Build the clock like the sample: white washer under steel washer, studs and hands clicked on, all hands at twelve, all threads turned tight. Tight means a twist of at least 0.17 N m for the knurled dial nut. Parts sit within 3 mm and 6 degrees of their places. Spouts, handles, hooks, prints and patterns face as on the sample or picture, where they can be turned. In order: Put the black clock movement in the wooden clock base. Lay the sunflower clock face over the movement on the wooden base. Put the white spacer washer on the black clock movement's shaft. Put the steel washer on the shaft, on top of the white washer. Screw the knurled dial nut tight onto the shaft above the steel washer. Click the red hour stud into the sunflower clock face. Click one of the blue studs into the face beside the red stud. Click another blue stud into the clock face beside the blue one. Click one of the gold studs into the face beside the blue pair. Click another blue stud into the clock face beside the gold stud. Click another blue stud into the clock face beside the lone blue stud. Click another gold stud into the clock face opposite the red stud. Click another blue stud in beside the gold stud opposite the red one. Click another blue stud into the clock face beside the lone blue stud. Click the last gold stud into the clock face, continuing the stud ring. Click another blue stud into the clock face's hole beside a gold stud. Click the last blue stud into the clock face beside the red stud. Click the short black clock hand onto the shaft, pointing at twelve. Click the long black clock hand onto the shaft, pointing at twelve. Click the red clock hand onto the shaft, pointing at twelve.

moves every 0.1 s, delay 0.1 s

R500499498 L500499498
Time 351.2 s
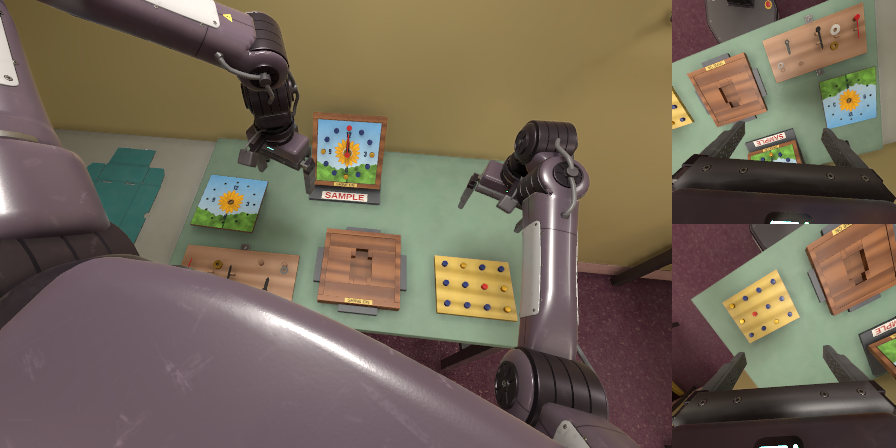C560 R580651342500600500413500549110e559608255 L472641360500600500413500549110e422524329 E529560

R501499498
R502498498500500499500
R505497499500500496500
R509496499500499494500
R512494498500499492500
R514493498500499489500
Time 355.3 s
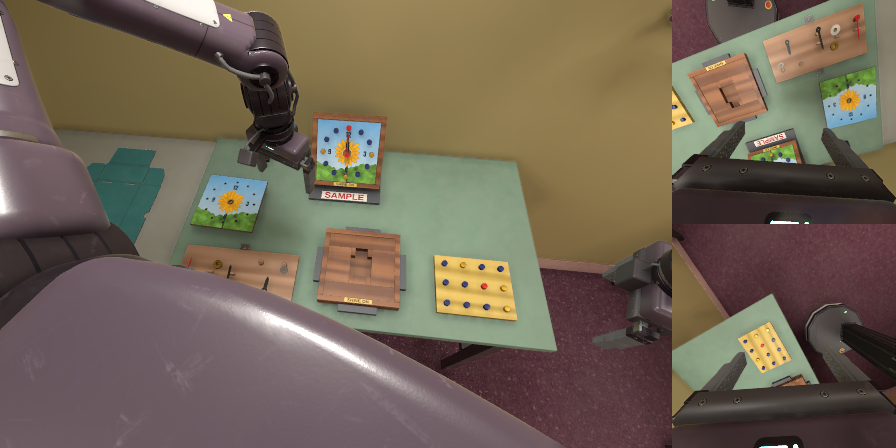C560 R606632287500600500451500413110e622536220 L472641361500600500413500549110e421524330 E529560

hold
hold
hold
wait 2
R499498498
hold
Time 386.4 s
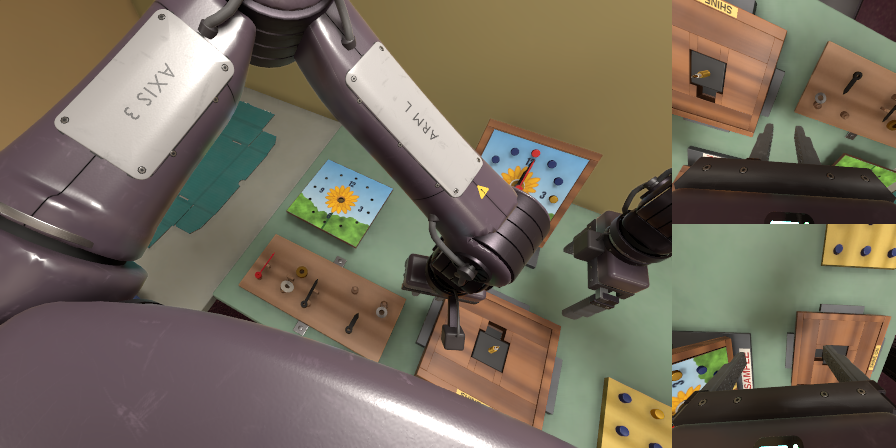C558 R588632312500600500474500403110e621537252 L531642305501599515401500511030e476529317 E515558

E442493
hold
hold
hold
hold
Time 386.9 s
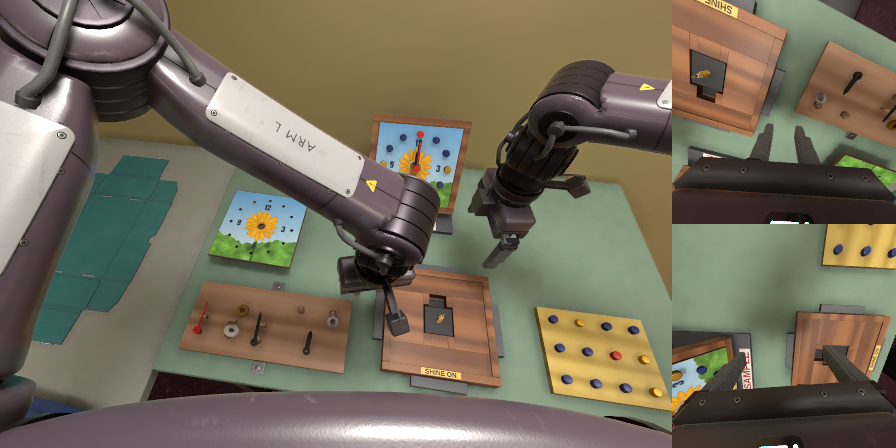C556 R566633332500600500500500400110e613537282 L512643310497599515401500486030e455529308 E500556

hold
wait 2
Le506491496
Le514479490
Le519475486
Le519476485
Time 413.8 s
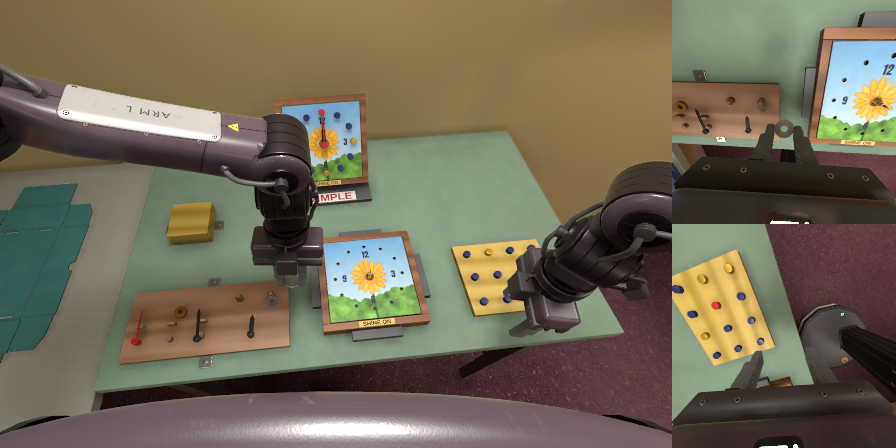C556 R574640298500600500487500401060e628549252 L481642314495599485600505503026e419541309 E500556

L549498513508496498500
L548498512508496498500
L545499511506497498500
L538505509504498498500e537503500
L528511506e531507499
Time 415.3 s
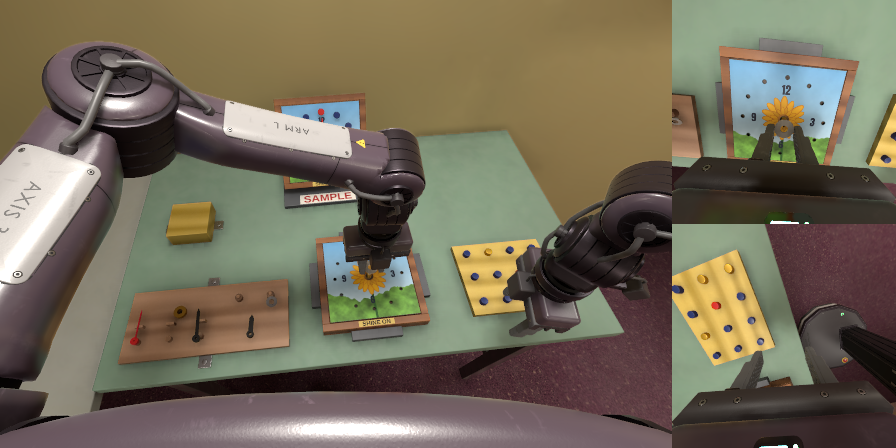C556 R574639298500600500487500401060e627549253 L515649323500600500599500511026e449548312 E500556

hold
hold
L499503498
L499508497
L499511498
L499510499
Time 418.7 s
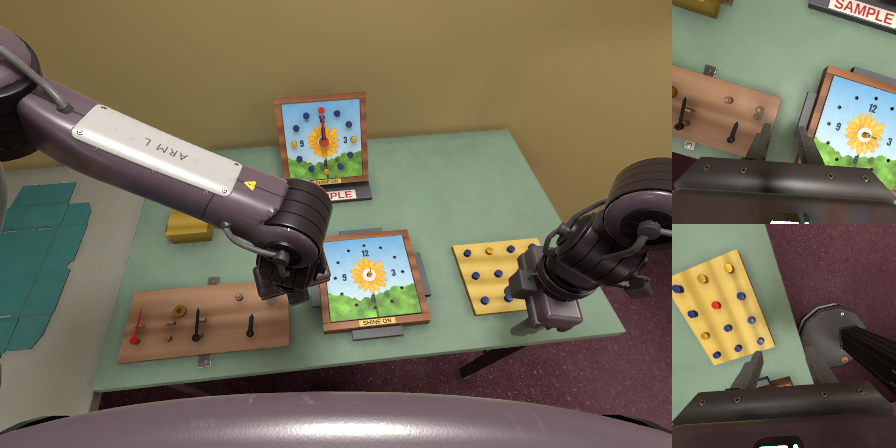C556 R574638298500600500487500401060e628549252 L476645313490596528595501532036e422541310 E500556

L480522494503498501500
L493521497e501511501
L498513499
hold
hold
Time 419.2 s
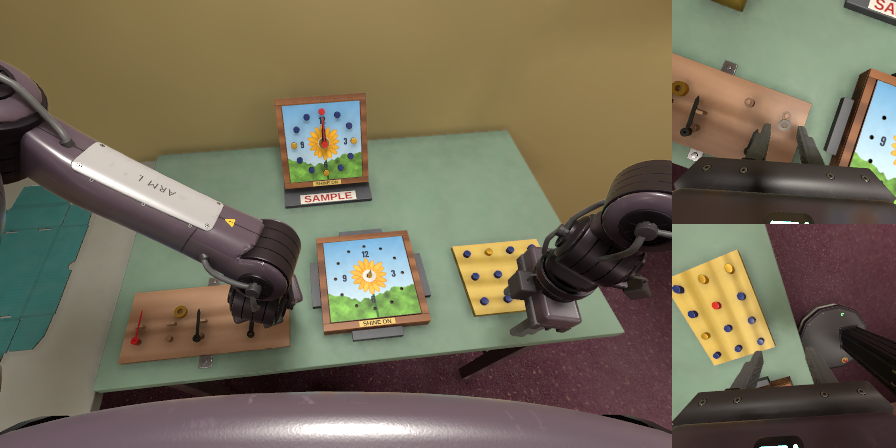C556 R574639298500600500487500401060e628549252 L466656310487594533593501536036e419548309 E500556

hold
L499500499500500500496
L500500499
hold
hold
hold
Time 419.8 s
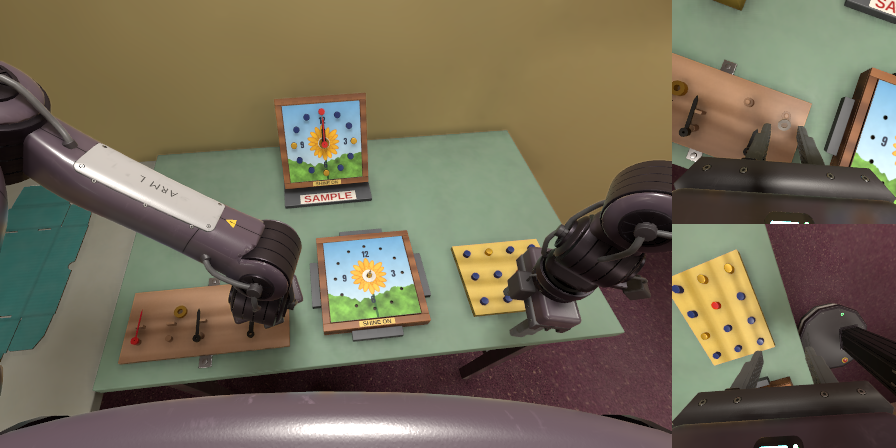C556 R574639298500600500487500401060e628549253 L466656310487594533593501536032e419548309 E500556

hold
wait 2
L498506501
L498512503
L498513503
L498510502
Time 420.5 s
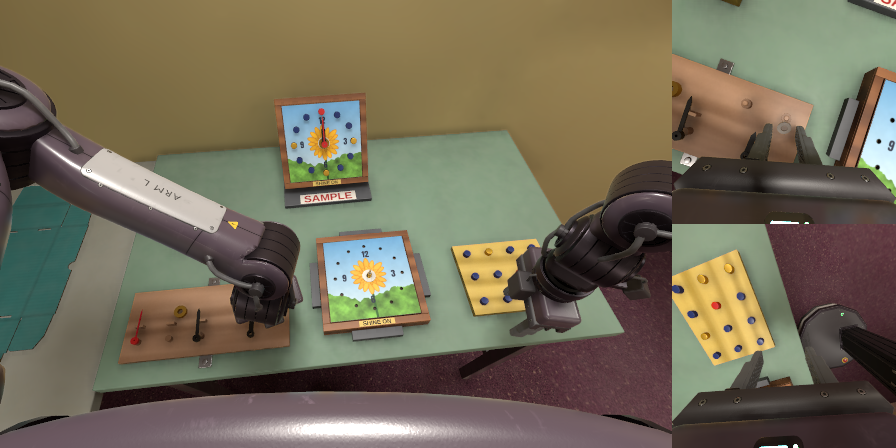C556 R574639298500600500487500401060e628549253 L466659311487594533593501536032e419549309 E500556

L498505501
hold
hold
hold
L500499499500500499484
hold
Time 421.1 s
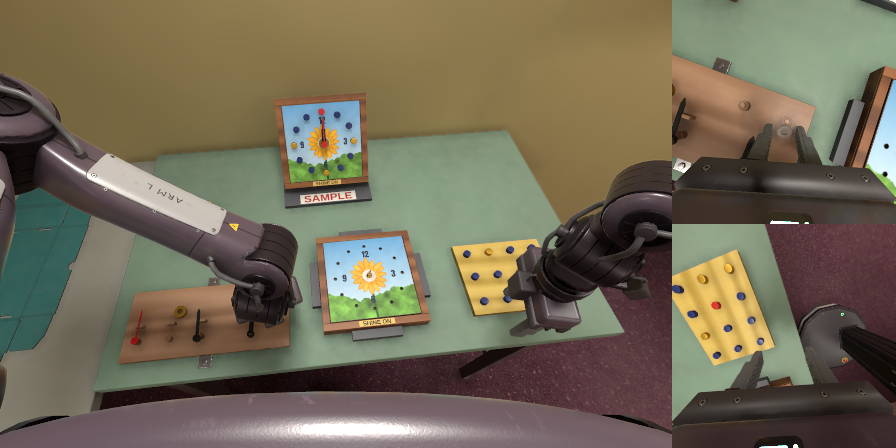C556 R574639298500600500487500401060e628549253 L465661312487594533593501536032e419551309 E500556

L499500499
hold
hold
hold
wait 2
L500488497
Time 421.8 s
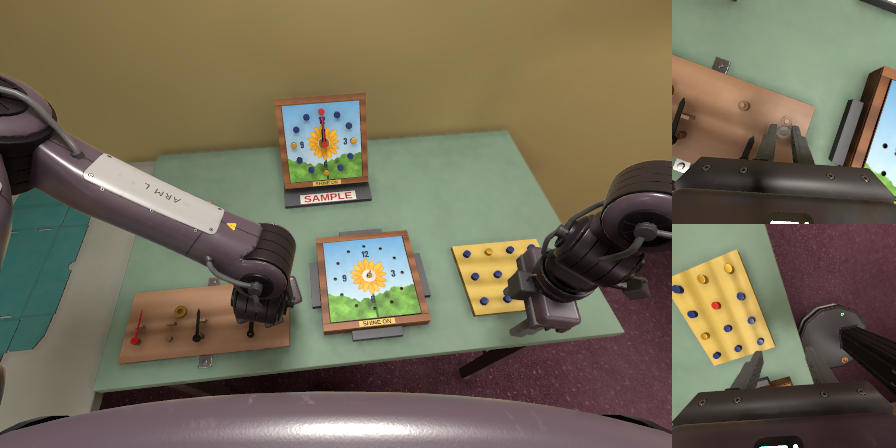C556 R574639298500600500487500401060e628549253 L466661312488594533593500536019e418551309 E500556

L501475496500499500500
L507466496497496497500
L514464496494493494500
L525472502492490492500e495484497
L536483508490488491500e507493502
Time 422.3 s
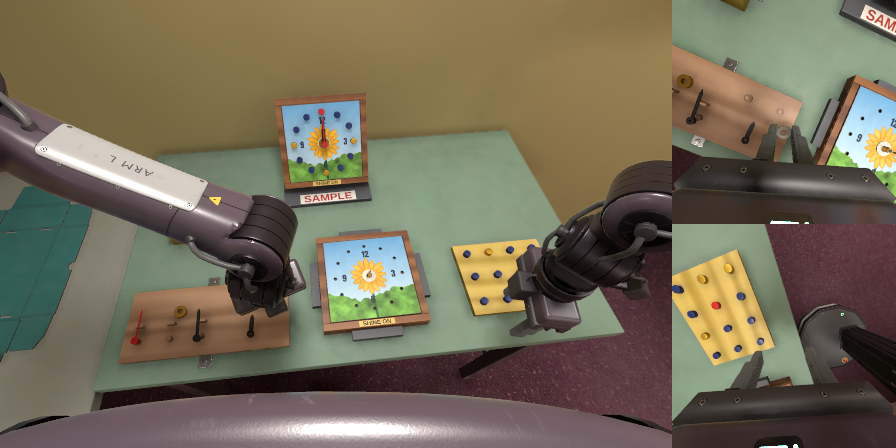C556 R574639298500600500487500401060e628549253 L471647311491596526590496543019e415543308 E500556

L542491512489487491500e513502505
L544495512489487491500e515508506
L544496512489488491500e518510506
L543496512489488492500e522509506
Re500499502 L542496513489487493500
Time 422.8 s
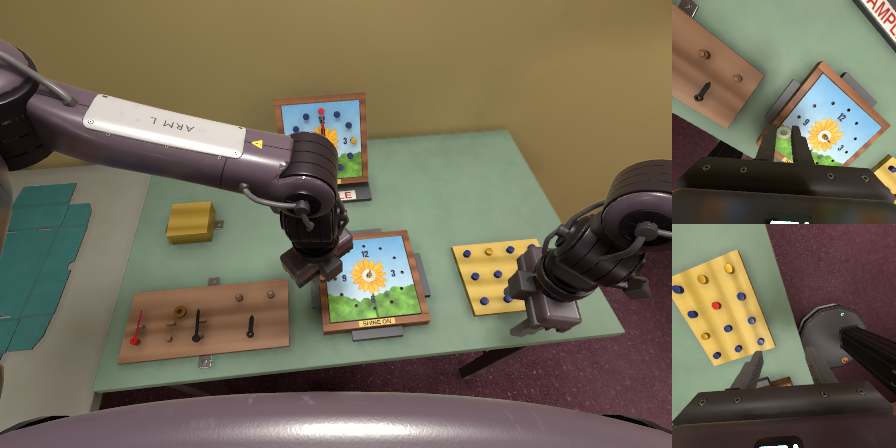C556 R574638298500600500487500401060e628549252 L497641318505600502574495567019e425544311 E500556

L542497513489488493500
L538503511491490495500
L531510509494493497500
L519514506
L506515502500499499500
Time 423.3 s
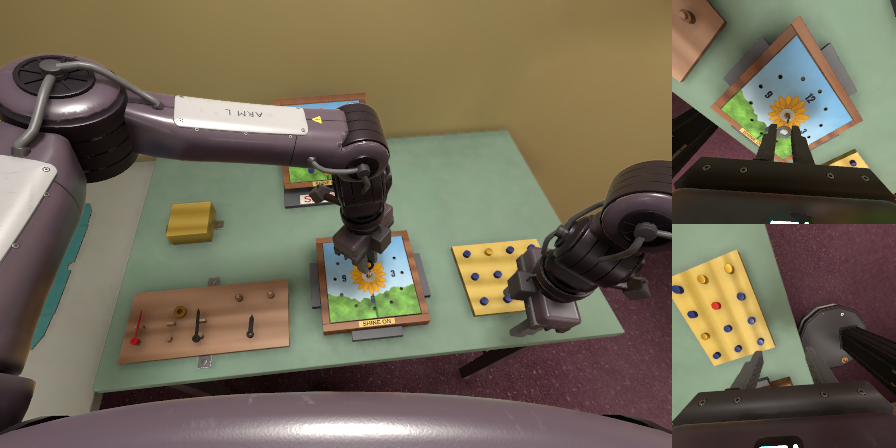C556 R574639298500600500487500401060e627549252 L515646324513599489563501578019e439551312 E500556

L500509499500500499500
L498503499
L498500499
hold
L499500499
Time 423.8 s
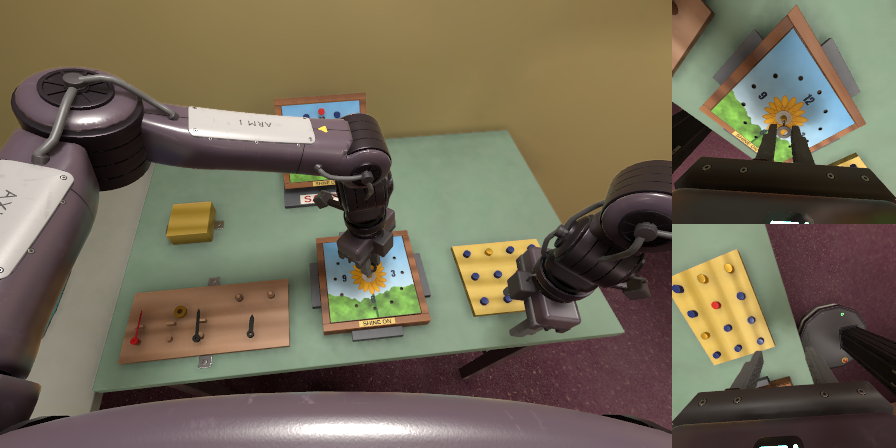C556 R574639298500600500487500401060e627549252 L516648324514598489563500578019e439553313 E500556

L499503499
L499507498
L499509498
L499510499
L499509499
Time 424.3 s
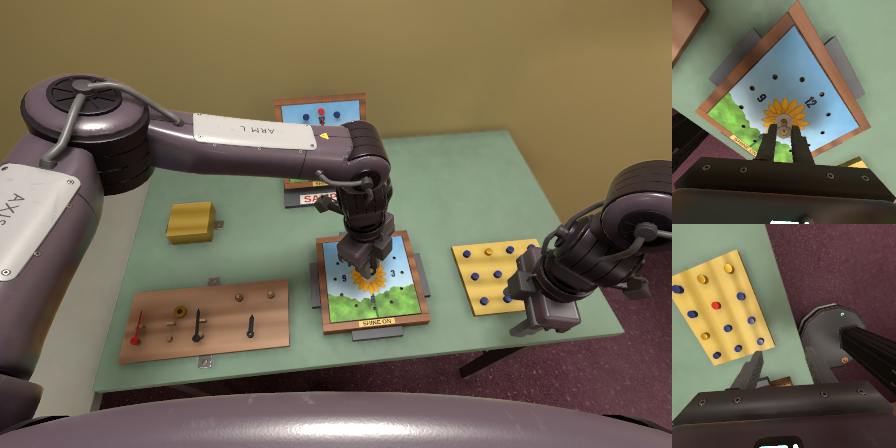C556 R574639298500600500487500401060e627549252 L516652324514598489563500578019e440555312 E500556

L499507499
L499506499
L499505499
hold
L499501499
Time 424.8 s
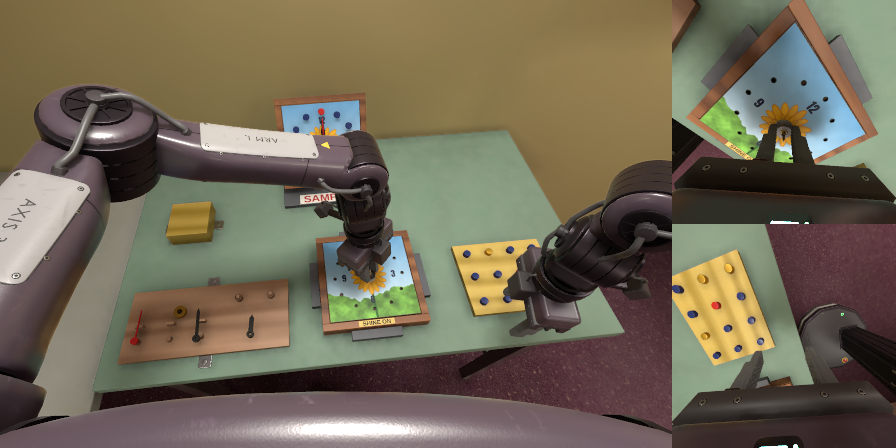C556 R574639298500600500487500401060e627549252 L515656324514598489563500578019e441557312 E500556

L499501499
L499501499
L499501499
hold
hold
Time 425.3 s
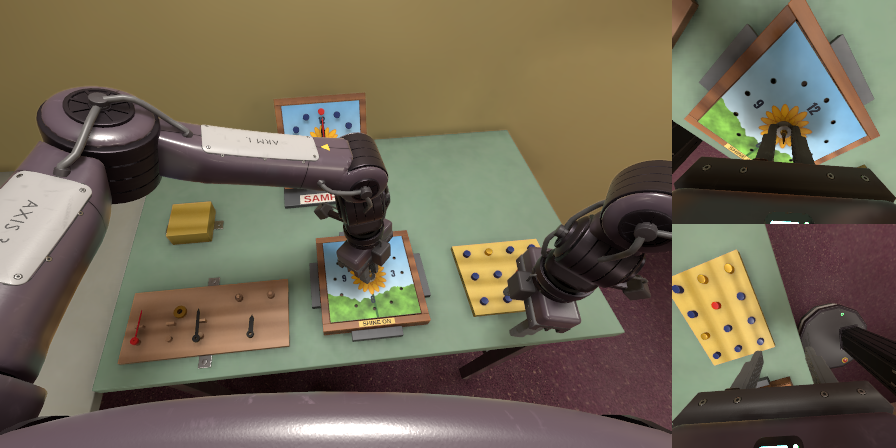C556 R574639298500600500487500401060e627549252 L515657324514598489563500578019e441558312 E500556

hold
L499499499500500500510
hold
hold
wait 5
L499488499500500500506
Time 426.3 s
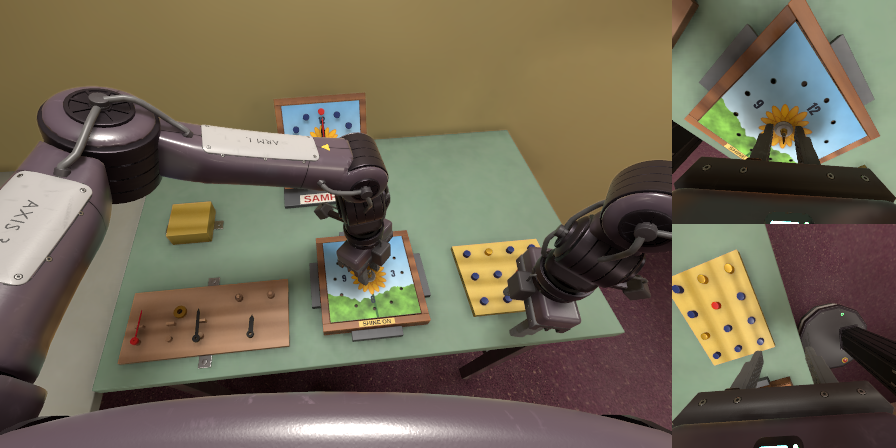C556 R574639298500600500487500401060e627549252 L515656324514598489563500578029e441558312 E500556

L497476499
L487470497501502500500
L474471494502505500500
L460481492502509501500
L451493490503512501500e462485493
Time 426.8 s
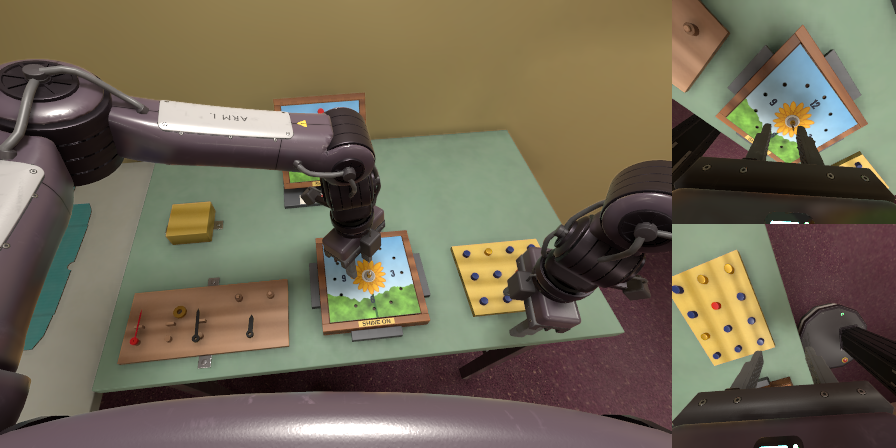C556 R574639298500600500487500401060e627549252 L508644323513599490567499574035e433551312 E500556

L447500489503513501500
L447501489503514501500
L447501489503514502500
L447501489503514502500
L447501489503514502500
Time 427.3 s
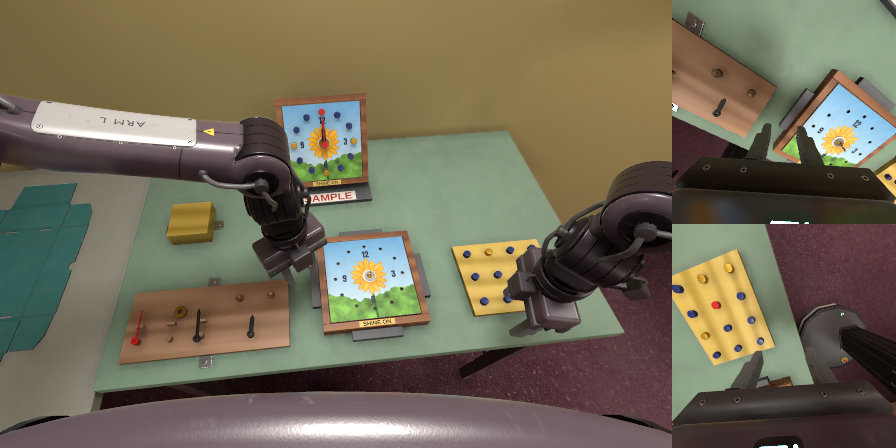C556 R574639298500600500487500401060e628549252 L479644317508599494584497554035e410545306 E500556

L447501489503513502500e462491475
L446501489502513502500e464492472
L447501490502514502500e464497468
L447501490502514502500e466498465
L448501489502513502500e467504461
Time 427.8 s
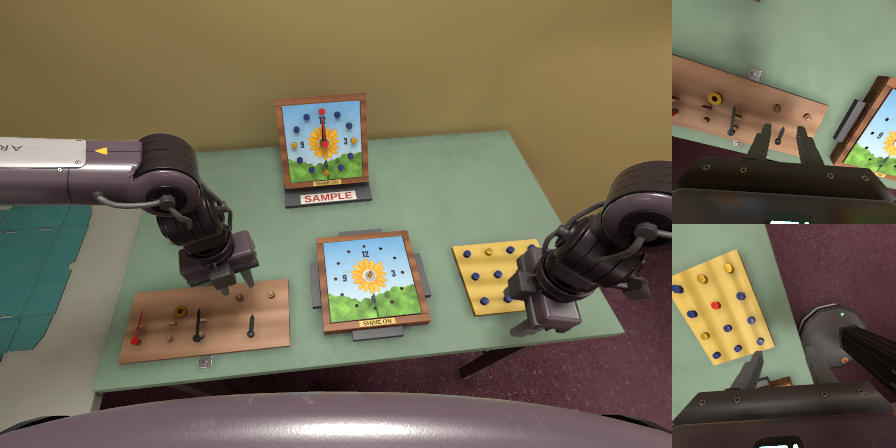C556 R574639298500600500487500401060e628549252 L450644312504600497595497530035e389542290 E500556

L448502489503513502500e468509456
L448504489502513503500e472512455
L457510491501509502500
L468518493
L482522497e495511490
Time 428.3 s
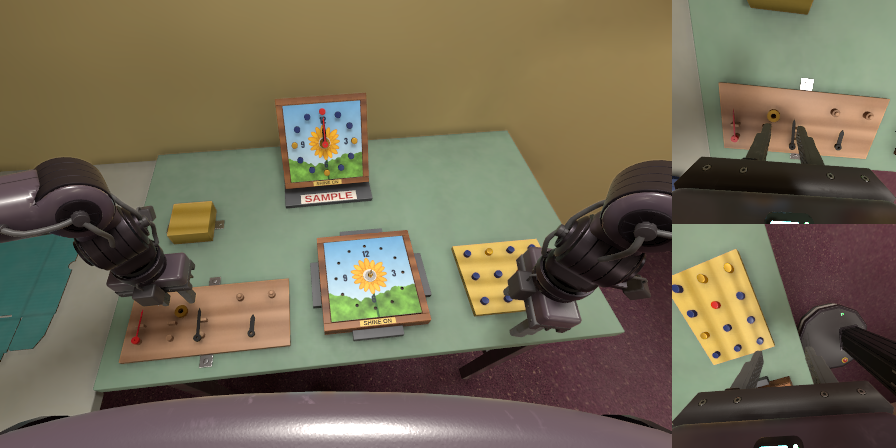C556 R574639298500600500487500401060e628549253 L423650307500600500599500510035e372548265 E500556

L493521499e500511499
L499512499
hold
hold
hold
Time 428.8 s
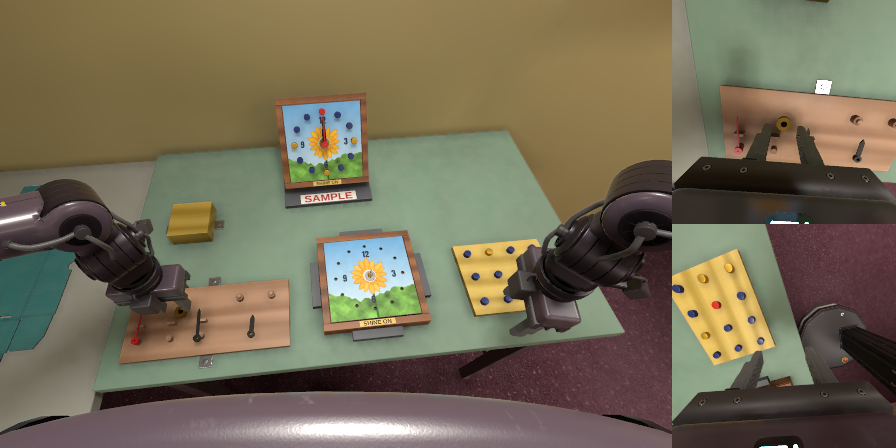C556 R574639298500600500487500401060e628549253 L421656307500600500599500510035e372551264 E500556

hold
hold
L501500500
hold
hold
hold
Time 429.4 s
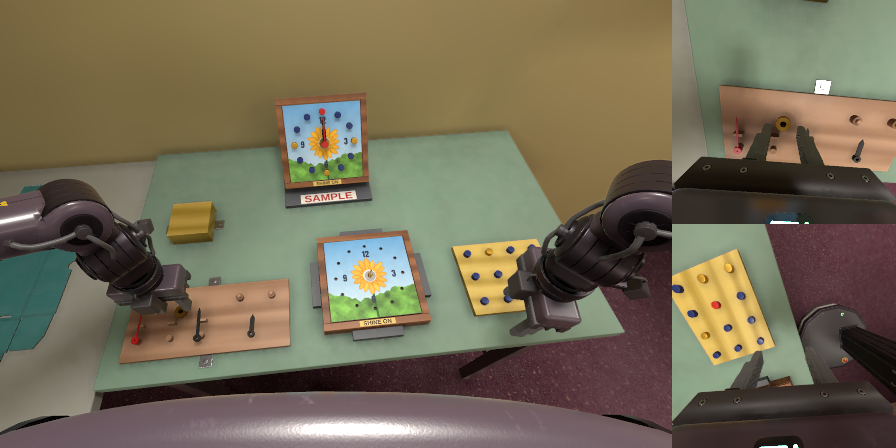C556 R574639298500600500487500401060e628549253 L421656307500600500599500511035e372551265 E500556

L500507499
L499514499
L499515499
L499512499
L500507499
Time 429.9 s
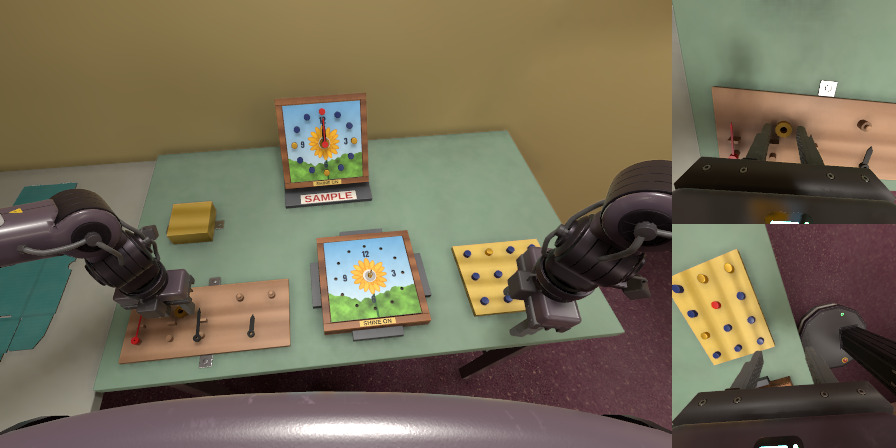C556 R574639298500600500487500401060e628549253 L421661307500600500599500511035e373552266 E500556

hold
hold
hold
L500499499500500500484
hold
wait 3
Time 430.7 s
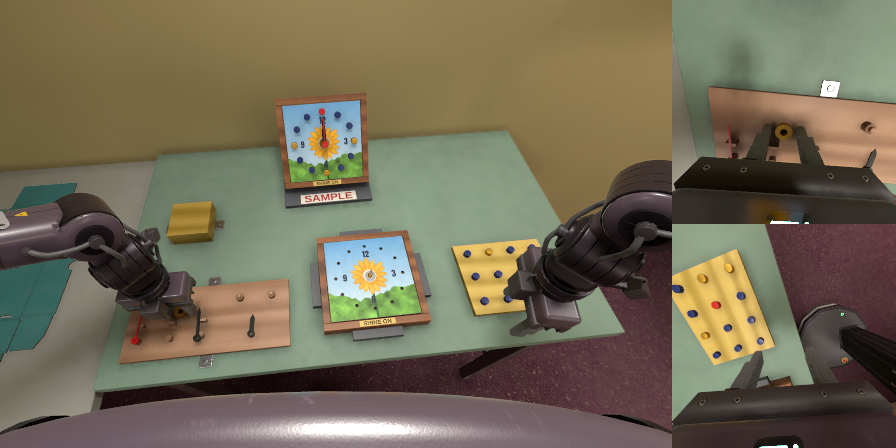C556 R574639298500600500487500401060e628549253 L421662307500600500599500511035e373552267 E500556

hold
hold
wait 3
L500487500
L501474500
L504465500501497500500
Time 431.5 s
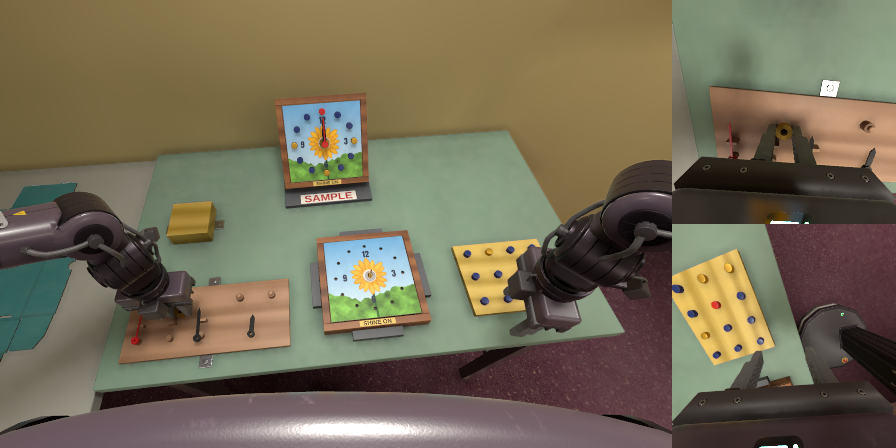C556 R574639298500600500487500401060e628549253 L421660307500600500599500510022e372552266 E500556

L510462501500491500500
L523470503500480500500
L535482506500470500500e515491533
L541491507499465500500
L543496507500463500500
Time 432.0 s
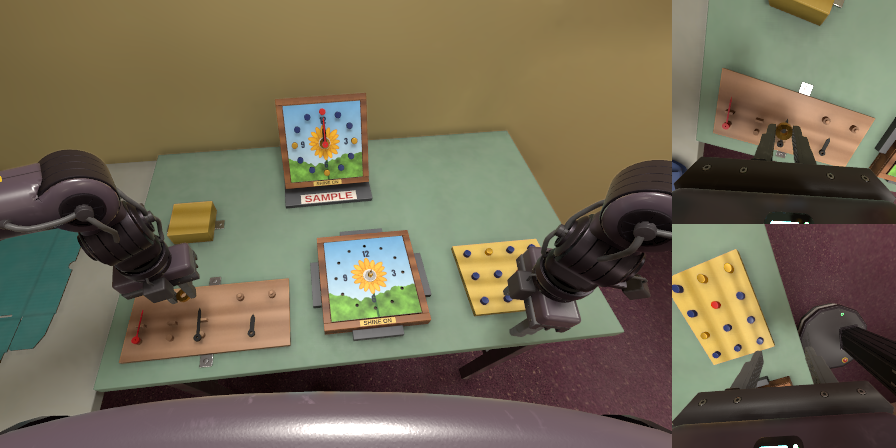C556 R574639298500600500487500401060e628549253 L431644309500600501592500538022e374548270 E500556

L543498506500463500500
L542498506500464500500
L542498507500464500500e531502535
L543498507500463499500e534496533
L543497507500463499500e538492531
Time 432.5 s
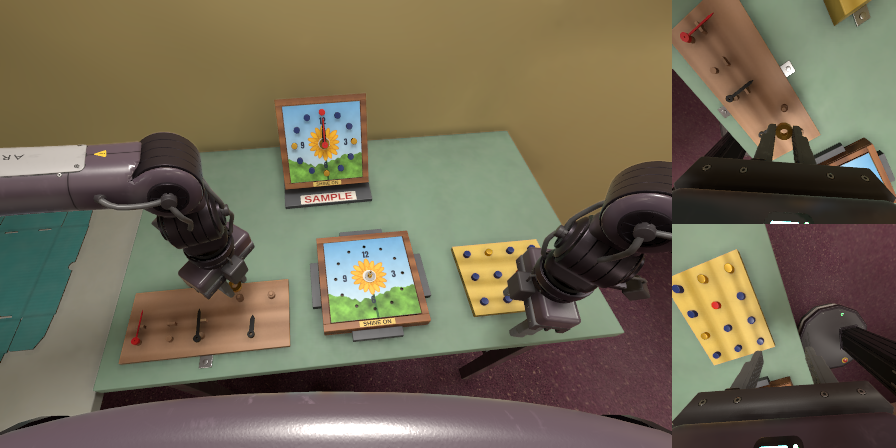C556 R574639298500600500487500401060e628549253 L454643313500600500547500588022e389548291 E500556

L542497508500464500500e538495528
L542498507500464500500e541496525
L542498507501463500500e539498521
L542497507501463500500e540498518
L541497507500464499500e543494515
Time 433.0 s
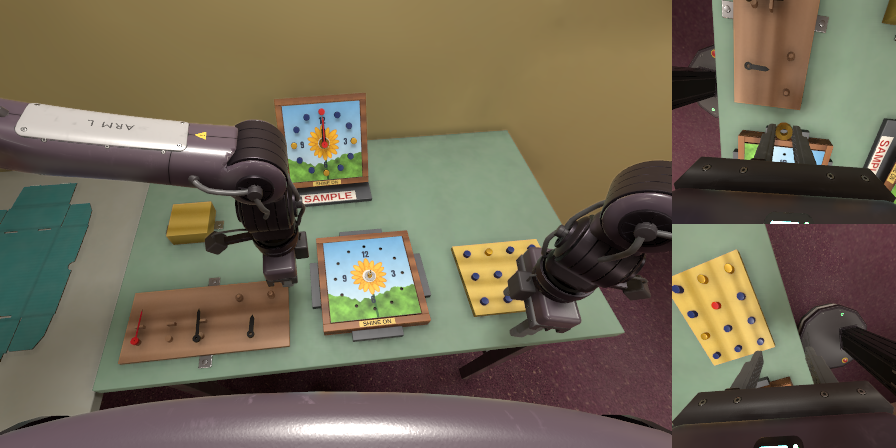C556 R574639298500600500487500401060e628549252 L480641318500600501472499596022e416545308 E500556

L541498507500464499500e543491512
L541499507500464500500e543499509
L542498507500465500500e539509507
L542497507501469499500e539511504
L538504506501481499500e537511502
